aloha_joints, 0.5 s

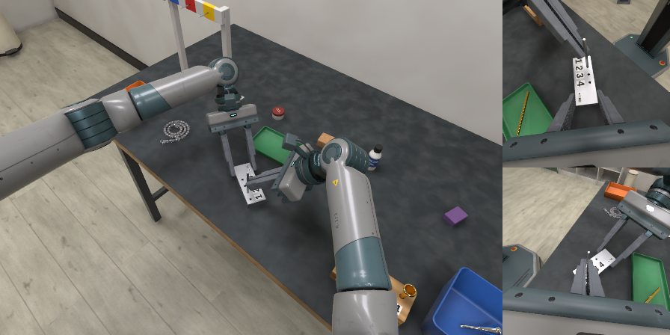R joints 66 4 -59 60 -85 80 115, 662 150 849, -25 66 -70, 93 35 0, 3. L joints 64 30 -52 54 93 -99 86, 702 233 800, -23 -53 -82, -91 41 0, 50. Torso joints 637. Camera 344 -168 1466, 44 45 -78, 72 -69 1
[1.122, 0.522, -0.913, 0.945, 1.627, -1.724, 1.493, 0.39, 1.155, 0.075, -1.037, 1.048, -1.479, 1.398, 2.010, 0.03, 0.637]

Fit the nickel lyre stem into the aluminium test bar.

[1.122, 0.522, -0.913, 0.945, 1.626, -1.723, 1.494, 0.31, 1.155, 0.074, -1.037, 1.046, -1.479, 1.397, 2.010, 0.25, 0.637]
